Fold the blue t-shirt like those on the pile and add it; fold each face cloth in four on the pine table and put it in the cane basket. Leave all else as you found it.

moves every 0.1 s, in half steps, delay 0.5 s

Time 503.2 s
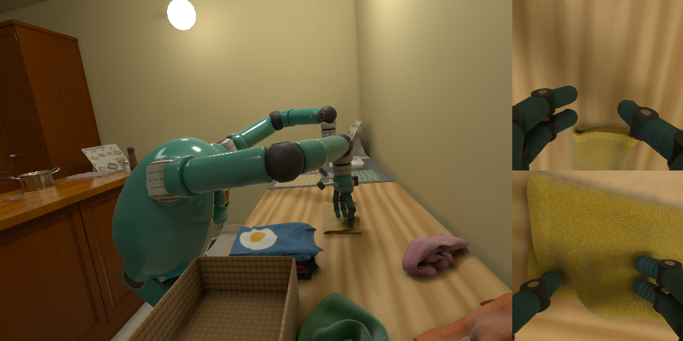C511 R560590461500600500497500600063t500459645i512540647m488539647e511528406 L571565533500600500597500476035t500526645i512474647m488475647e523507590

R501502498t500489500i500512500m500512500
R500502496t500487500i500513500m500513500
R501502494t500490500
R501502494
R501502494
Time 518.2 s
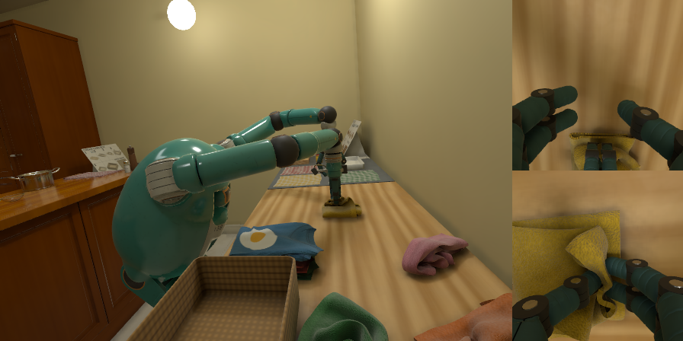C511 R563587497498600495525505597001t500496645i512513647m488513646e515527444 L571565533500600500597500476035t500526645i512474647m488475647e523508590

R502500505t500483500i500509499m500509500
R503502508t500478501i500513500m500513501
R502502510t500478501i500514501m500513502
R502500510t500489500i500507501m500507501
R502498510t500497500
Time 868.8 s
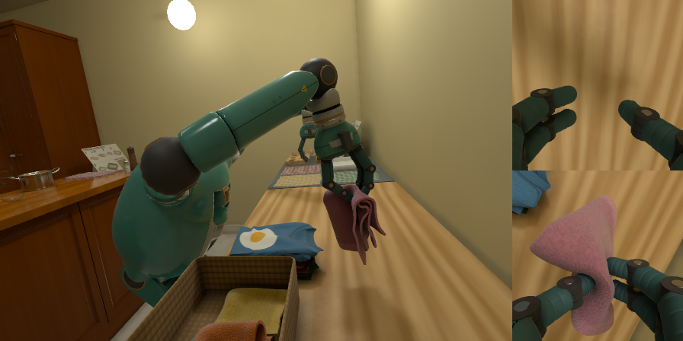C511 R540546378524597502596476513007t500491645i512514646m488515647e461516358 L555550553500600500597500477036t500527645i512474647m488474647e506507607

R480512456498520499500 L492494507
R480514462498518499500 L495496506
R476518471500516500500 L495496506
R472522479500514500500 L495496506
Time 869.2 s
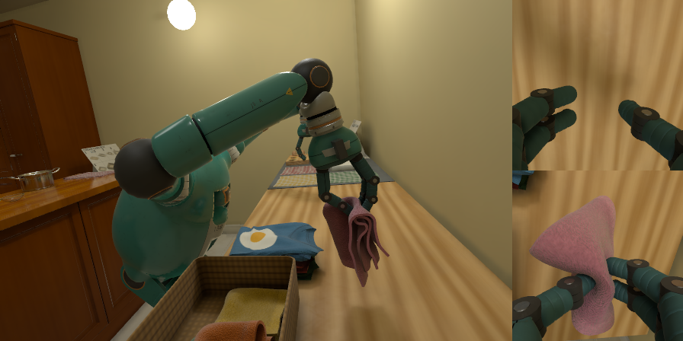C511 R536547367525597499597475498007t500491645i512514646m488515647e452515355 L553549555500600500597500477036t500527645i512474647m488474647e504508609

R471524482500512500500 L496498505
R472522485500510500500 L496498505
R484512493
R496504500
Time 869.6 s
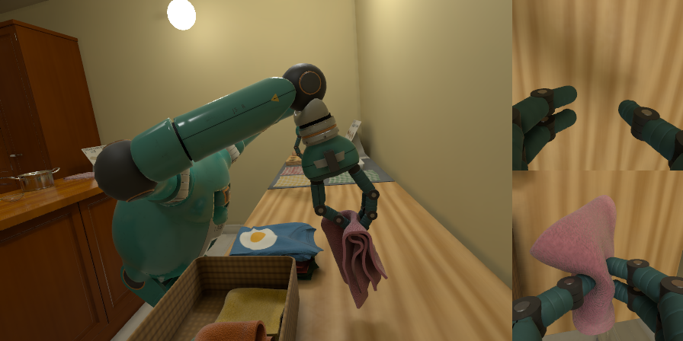C511 R531551358525597495595475483007t500491645i512514646m488515647e446515354 L552548557500600500597500477036t500527645i512474647m488474647e502508610

hold
R500500500
hold
hold
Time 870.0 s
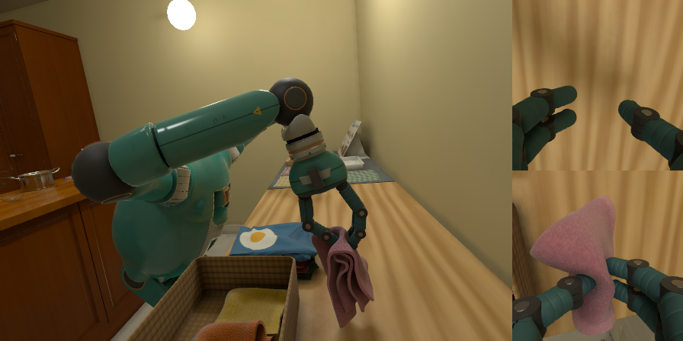C511 R526555355525597493594474478006t500491645i512514646m488515647e439514354 L551547558500600500597500477036t500527645i512474647m488474647e502508611

hold
hold
hold
hold
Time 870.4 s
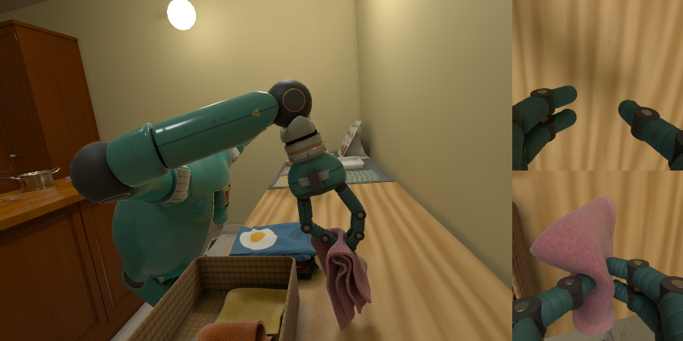C511 R526555355525597493594475478006t500491645i512514646m488515647e439514354 L551547558500600500597500477036t500527645i512474647m488474647e502508611

hold
hold
hold
hold
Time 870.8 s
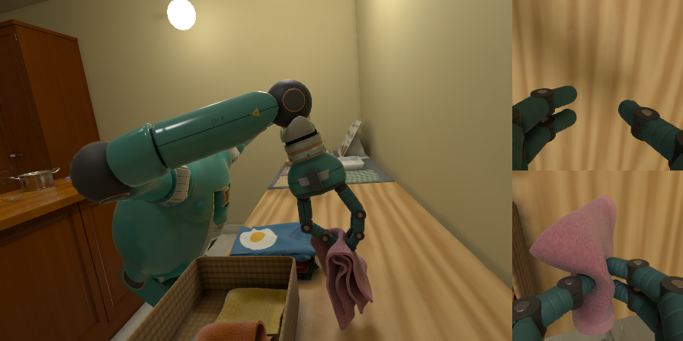C511 R526555355525597493594475478006t500491645i512514646m488515647e439514354 L551547558500600500597500477036t500527645i512474647m488474647e502508611

hold
hold
hold
hold
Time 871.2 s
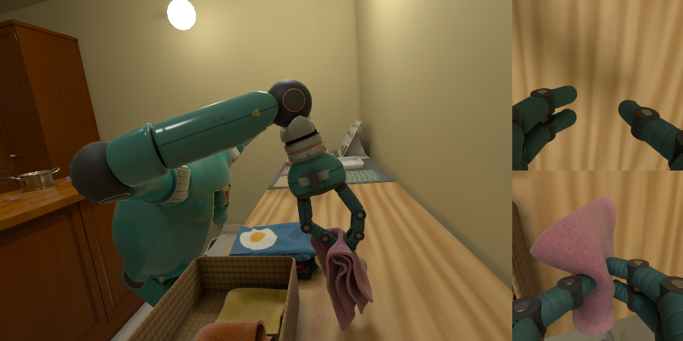C511 R526555355525597493594475478006t500491645i512514646m488515647e439514354 L551547558500600500597500477036t500527645i512474647m488474647e502508611

hold
hold
hold
hold
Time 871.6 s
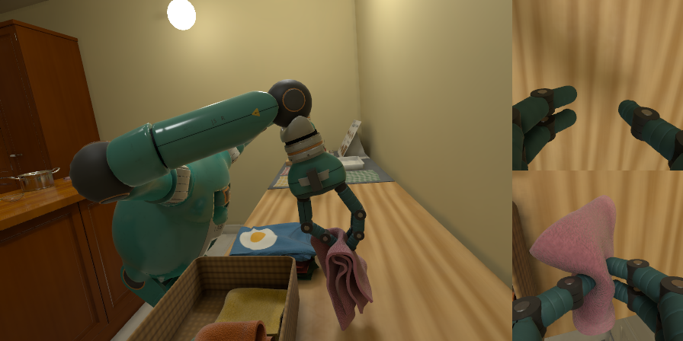C511 R526555355525597493594475478006t500491645i512514646m488515647e439514354 L551547558500600500597500477036t500527645i512474647m488474647e502508611

hold
R493506501
R483512503
R478514505501502498500
R476514505
R473516506
R471518507502502501500
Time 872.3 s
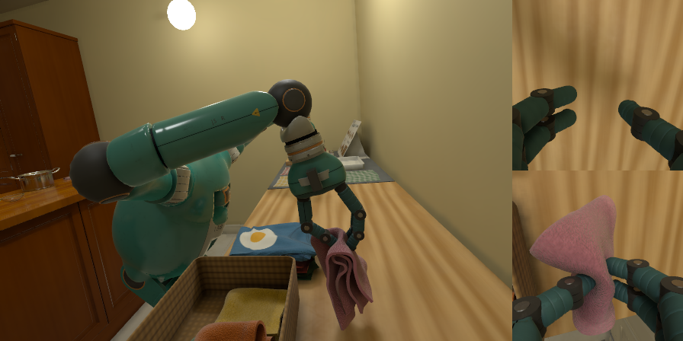C511 R526555355525597493594474479006t500491645i512514646m488515647e438514354 L551547558500600500597500477036t500527645i512474647m488474647e502508611

R465516509
R463514510
R461512509
R458510510
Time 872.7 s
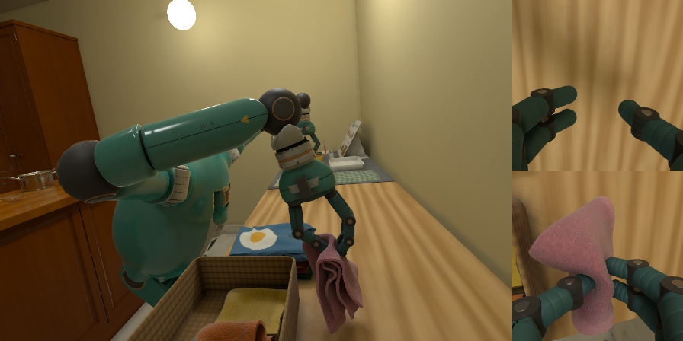C511 R521558356525597493594474478006t500491645i512514646m488515647e432513354 L551547558500600500597500477036t500527645i512474647m488474647e502508611

R456510511
R456510511
R454508510
R451508511
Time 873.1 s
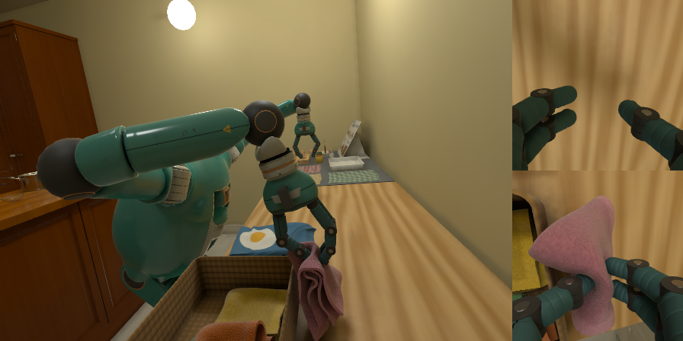C511 R513562358525597494594474477006t500491645i512514646m488515647e423511356 L551547558500600500597500477036t500527645i512474647m488474647e502508611

R450510513e450496519
R453512512
R458518510501500503500
R464524508502500505500
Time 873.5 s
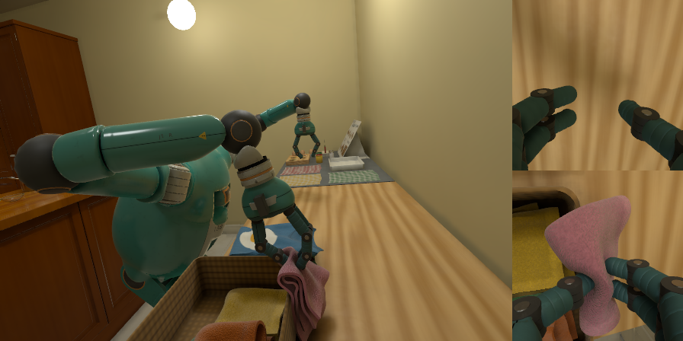C511 R502564361525597494594474477007t500491645i512514646m488515647e413508359 L551547558500600500597500477036t500527645i512474647m488474647e502508611

R469530506503500508500
R473534507502500510500
R473534507502500510500
R473530506502500510500
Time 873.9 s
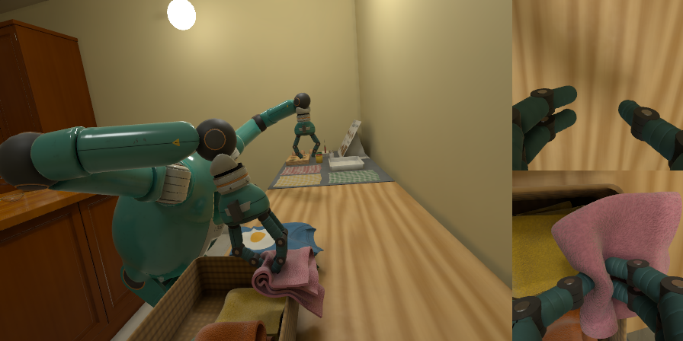C511 R493566363525597494594474477007t500491645i512514646m488515647e403507363 L551547558500600500597500477036t500527645i512474647m488474647e502508611

R474526504502500510500
R476524505502502510500
R477520507504502511500
R477516507504500511500
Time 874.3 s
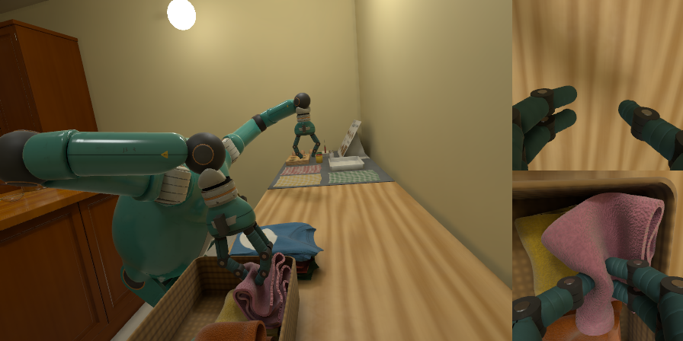C511 R485574365518598496596481477007t500491645i512514646m488515647e400505365 L551547558500600500597500477036t500527645i512474647m488474647e502508611

R478512505502500510500
R480508504500500509500e499504497
R488504503
R496502500501500503500
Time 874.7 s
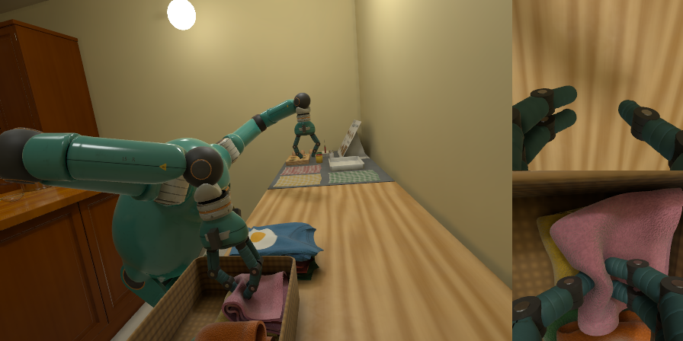C511 R480579366512599497596488476007t500490645i512513646m488515647e400505366 L551547558500600500597500477036t500527645i512474647m488474647e502508611

hold
hold
hold
hold
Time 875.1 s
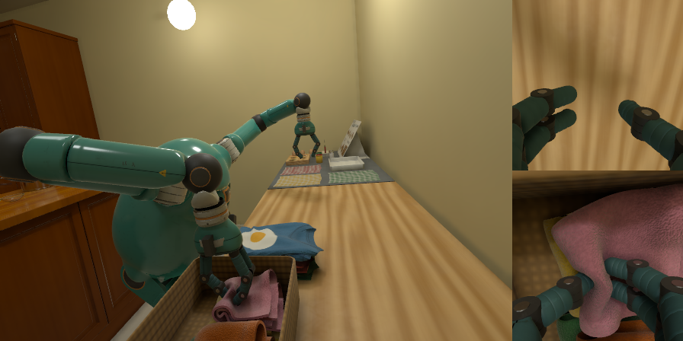C511 R475581367506600499597494477007t500490645i512513646m488514647e400505366 L551547558500600500597500477036t500527645i512474647m488474647e502508611

Rt500514493i500490497m500489496
R497500501t500503497i500499499m500497498
Rt500488500i500510501m500509500
R495500502t500481500i500515501m500514500
R493500501t500481500i500515501m500515500
R495498502t500488500i500513500m500510500
R496498500t500496500i500509500m500504500
